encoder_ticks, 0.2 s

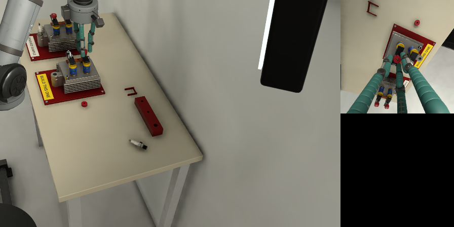R joints 11 -54 34 84 -20 73 -131, 512 254 1002, 0 0 -100, -44 -90 0, 29. Torso joints 781. Base. Camera 224 -830 1808, 40 59 -70, 89 -42 15
2170,1430,2433,3009,1819,2875,560,29,781,0,0,2048

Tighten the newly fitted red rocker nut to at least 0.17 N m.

2171,1431,2433,3009,1819,2875,557,17,781,0,0,2048
